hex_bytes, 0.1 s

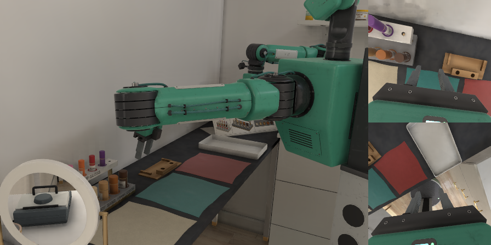R 308 292 1478, 0 100 0, 74 0 67, 46. L -137 442 1192, -23 97 11, 45 0 89, 46. Base. Camera 567, 1 26 97, 100 -3 0

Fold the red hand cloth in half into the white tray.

7E67758B680580279A9497BB8FD80F8087CB801943800800800
